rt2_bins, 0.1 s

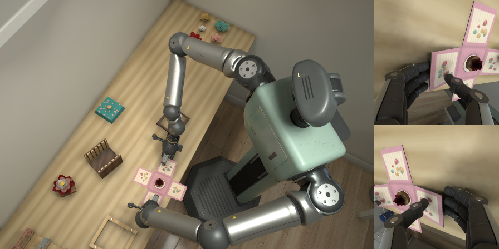R 390 -192 29, 26 27 -93, -64 -67 -38, 29, tips 0 -24 145, 23 23 147, 0 22 146, -23 23 146. L 524 -4 31, -25 -27 -93, -63 -68 37, 30, tips 0 25 145, 23 -23 147, 0 -23 147, -23 -23 147. Base. Camera 628 201 1494, -25 -33 -91, -92 38 12

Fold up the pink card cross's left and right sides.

0 128 128 128 128 128 128 211 128 129 128 128 127 128 128 127 128 128 126 128 128 128 128 128 128 128 216 128 126 128 128 129 128 128 129 128 128 129 128 128 128 128
